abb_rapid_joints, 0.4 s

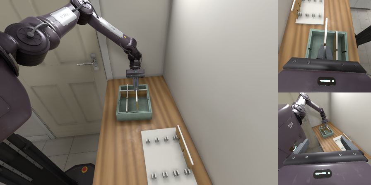R joints 50 68 -13 135 -55 46 -91, 317 -62 516, -10 92 -38, 99 11 0, 110. L joints 39 107 -87 82 -31 59 -160, 273 559 142, 30 -60 -74, -89 -45 0, 5. Torso joints 839. Base. Camera 547 5 635, -32 69 -64, 92 40 -2
T_ROB_R: MoveAbsJ [50.3,68.0,-13.2,135.3,-55.1,46.2,-90.8], vmax, fine, tool0;
T_ROB_R: g_MoveTo 110.0;
T_ROB_L: MoveAbsJ [38.8,106.9,-86.9,82.4,-30.5,59.4,-160.3], vmax, fine, tool0;
T_ROB_L: g_MoveTo 5.2;
Set_torso [839.0];
Set_base [0.0,0.0,0.0];

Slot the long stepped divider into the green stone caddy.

T_ROB_R: MoveAbsJ [50.3,67.9,-13.2,135.2,-55.1,46.2,-90.8], vmax, fine, tool0;
T_ROB_L: MoveAbsJ [38.8,105.8,-87.8,81.2,-29.6,60.1,-160.2], vmax, fine, tool0;
T_ROB_L: g_MoveTo 0.1;
Set_base [0.1,0.0,0.0];
